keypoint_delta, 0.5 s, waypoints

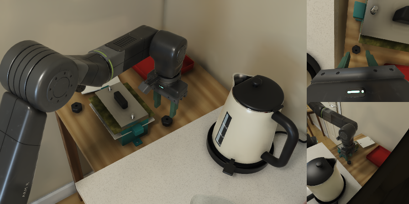R 57 763 685, 0 100 0, -76 0 65, 48. Camera 838, 2 73 68, 100 -3 0

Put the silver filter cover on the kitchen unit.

R426433501435500490563499511
